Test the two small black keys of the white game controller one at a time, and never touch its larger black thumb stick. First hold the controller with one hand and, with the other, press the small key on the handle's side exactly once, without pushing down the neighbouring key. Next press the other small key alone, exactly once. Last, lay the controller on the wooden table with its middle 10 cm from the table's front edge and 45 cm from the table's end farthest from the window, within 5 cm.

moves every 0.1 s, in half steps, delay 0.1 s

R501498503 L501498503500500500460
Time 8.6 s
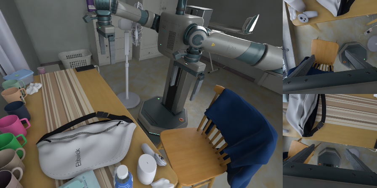C538 R458587430500600500446500584128e448531514 L557608387500600500446500584128e640553373

L498500499500504500460
L494502493500508500460
L484508482499518497467
L473516466498530495500
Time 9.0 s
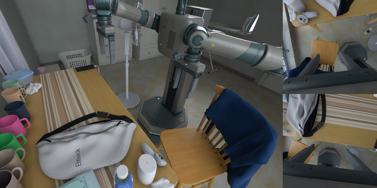C538 R458587430500600500446500584128e449531514 L556608386500600500450500586059e639553372

L463522455498540495500
L459524449498544495500
L458524447497546497500
L459526445497548497500
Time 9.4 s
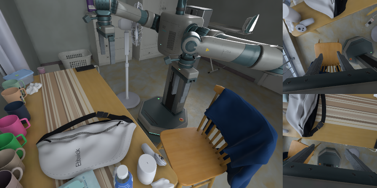C538 R458587430500600500446500584128e448531514 L550613378504600499472502596059e632551370

L456526446497548497500
L456526446498548495500
L456526446498548495500e442484488
L455526443495548496500
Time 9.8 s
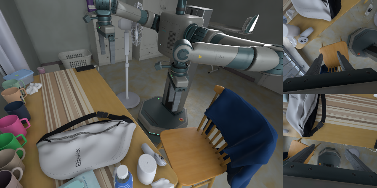C538 R458587430500600500446500584128e448531514 L542617368506600498500502600059e623549368

L457526444495548496500
L457526444497548497500
L457526444498548495500
L457526444498548495500
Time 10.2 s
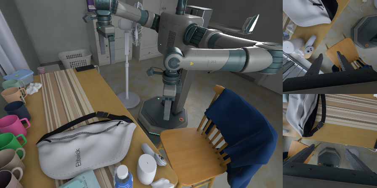C538 R458587430500600500446500584128e448531514 L535622358508600495528503596059e614548366

L456528446495548496500
L455528448495550496500
L457530448497550497500e441498496
L458532447498548495500e443502497
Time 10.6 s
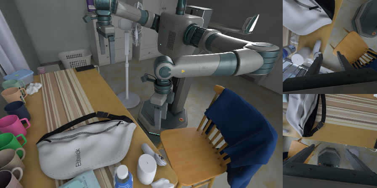C538 R458587430500600500446500584128e448531514 L528628349509599491554502584059e605548365

L460532447497548497500e443508497
L459536449495548496500e444514497
L462536453497546497500e448514499
L468536460497542497500
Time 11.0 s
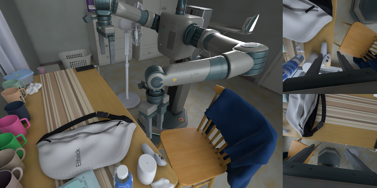C538 R458587430500600500446500584128e448531514 L521634340510599488575501566059e596550365

L474530469497534497500
L483522479496524498500
L490512489498514499500
hold
